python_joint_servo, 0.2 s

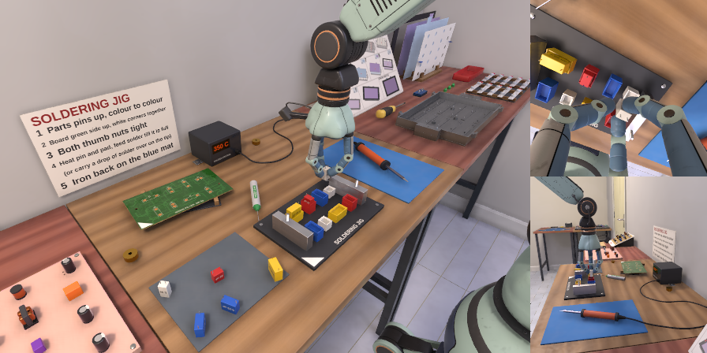R joints 3 0 120 1 49 93, 356 -15 910, 0 1 -100, -12 -99 -1, 12, tips 0 -14 146, 12 7 147, -12 7 146. Torso joints 153. Base. Camera 81 491 1269, 55 -62 -56, -76 -65 -2
arm.servo_j([0.049, -0.008, 2.097, 0.025, 0.852, 1.627])
arm.gripper.move(0.012)
arm.move_thumb(0.000, -0.014, 0.146)
arm.move_index(0.012, 0.007, 0.147)
arm.move_middle(-0.012, 0.007, 0.146)
torso.move(0.153)
base.move(0.000, 0.000, 0.000)

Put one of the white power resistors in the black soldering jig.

arm.servo_j([0.085, 0.015, 2.128, 0.022, 0.799, 1.572])
arm.gripper.move(0.000)
arm.move_thumb(0.000, -0.013, 0.147)
arm.move_index(0.007, 0.006, 0.145)
arm.move_middle(-0.007, 0.007, 0.145)
